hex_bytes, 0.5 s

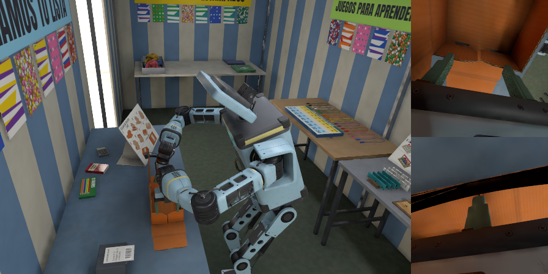R -235 955 1310, -28 96 -6, -22 0 98, 0. L -146 956 1078, 0 100 0, 98 0 20, 87. Base. Camera 1041, 2 46 89, 100 -4 0

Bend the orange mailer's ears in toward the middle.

81388C64F7DC7D886BFFF8017F9806800800800378800800800
